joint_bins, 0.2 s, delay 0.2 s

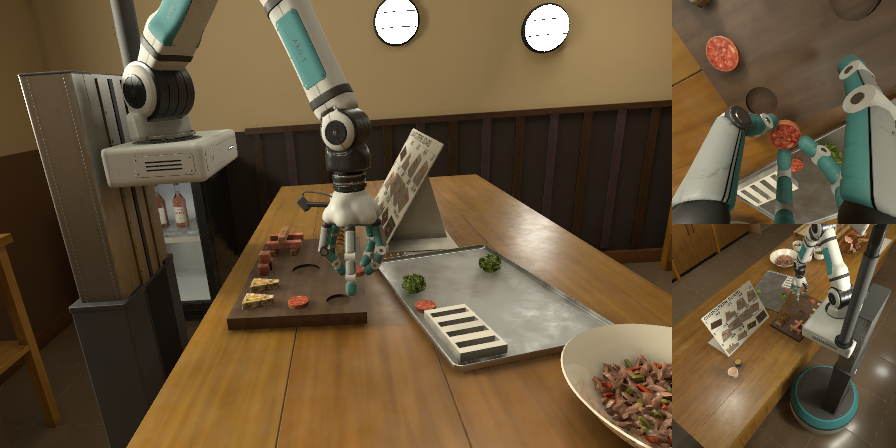R joints 30 37 118 0 25 -40, 453 -227 84, 1 -1 -100, 98 18 1, 34, tips 0 -24 146, 90 -29 145, 15 21 146, -14 21 146, -90 -29 145. Torso joints 878. Base. Camera 426 -957 402, 0 95 -30, 100 -2 -7

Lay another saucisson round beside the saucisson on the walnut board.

136 123 147 130 113 120 31 128 128 128 128 128 128 128 128 128 128 128 128 128 128 128 128 128 128 128
